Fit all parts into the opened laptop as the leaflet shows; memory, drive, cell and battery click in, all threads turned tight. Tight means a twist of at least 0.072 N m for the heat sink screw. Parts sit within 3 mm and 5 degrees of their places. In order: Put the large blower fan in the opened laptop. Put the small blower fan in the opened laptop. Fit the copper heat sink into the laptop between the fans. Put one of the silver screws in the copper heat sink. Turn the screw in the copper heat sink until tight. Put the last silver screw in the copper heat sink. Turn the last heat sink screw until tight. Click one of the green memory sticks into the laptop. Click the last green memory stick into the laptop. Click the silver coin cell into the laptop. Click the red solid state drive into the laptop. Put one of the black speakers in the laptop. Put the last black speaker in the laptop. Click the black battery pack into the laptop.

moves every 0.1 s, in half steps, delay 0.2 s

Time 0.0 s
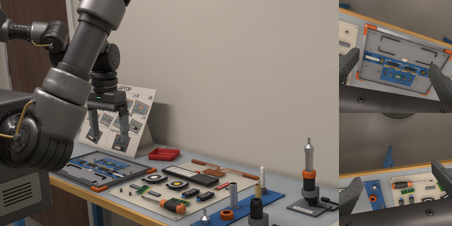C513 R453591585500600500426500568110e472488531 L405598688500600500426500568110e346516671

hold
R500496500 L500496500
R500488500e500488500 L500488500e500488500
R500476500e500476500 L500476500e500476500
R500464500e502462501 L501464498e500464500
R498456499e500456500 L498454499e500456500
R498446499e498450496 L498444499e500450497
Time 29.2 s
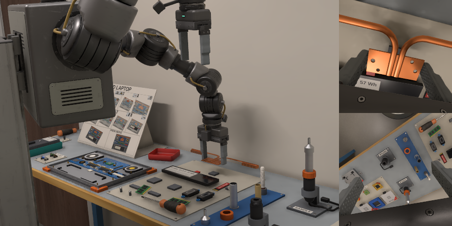C513 R512542580500600500461500592110e507440522 L529649697500600500568500427083e479542694

hold
L489498489
L473498469
L450500446
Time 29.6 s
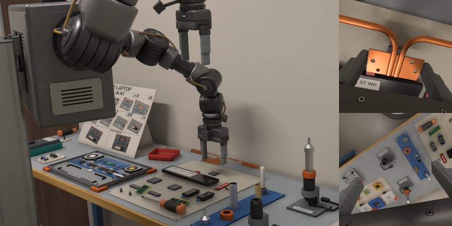C513 R512542580500600500461500592110e507440522 L529649697500600500568500427083e479542694

L432500427
L421500416
L417498411
L414500415
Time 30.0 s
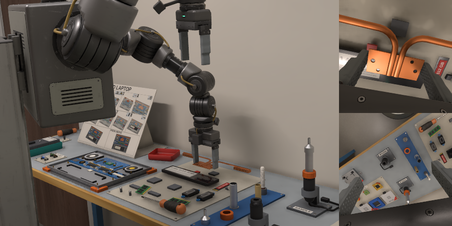C513 R512542580500600500461500592110e507440522 L519649686500600500568500427083e475540700

L406500425
L401500458
L396500503
L398500547
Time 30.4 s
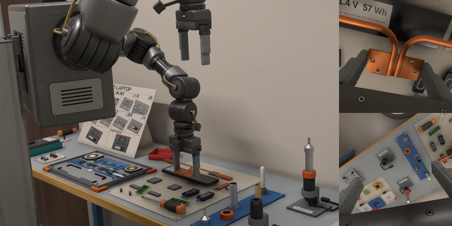C513 R512542580500600500461500592110e507440522 L501649670500600500568500427083e469542705

L407500575
L414500588e405482560
L419500592e403480554
L420500590
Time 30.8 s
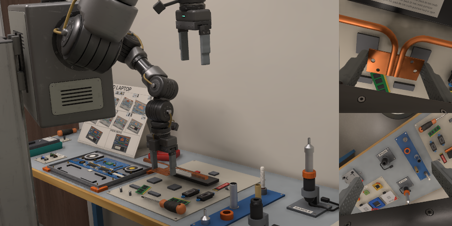C513 R512542580500600500461500592110e507440522 L482649679500600500568500427083e455542716

L419500589e384494542
L419500589e382494535
L416500592e388486527
L419500592
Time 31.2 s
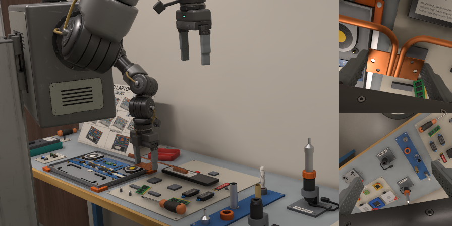C513 R512542580500600500461500592110e507440522 L465650697500600500568500427083e433538726

L419498592
L420498590
L419498589
L419502589
